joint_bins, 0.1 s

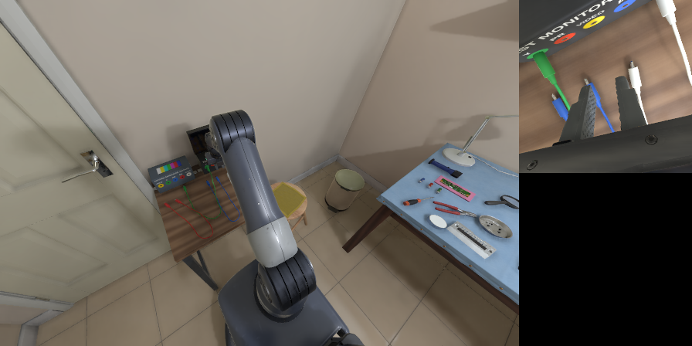R joints 6 57 64 -1 44 5, 676 -69 85, 26 -5 -96, -17 -98 0, 24. Torso joints 518. Base. Camera 9 110 743, 57 -37 -73, -54 -84 0

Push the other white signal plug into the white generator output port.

131 127 133 129 123 124 55 128 128 128 128
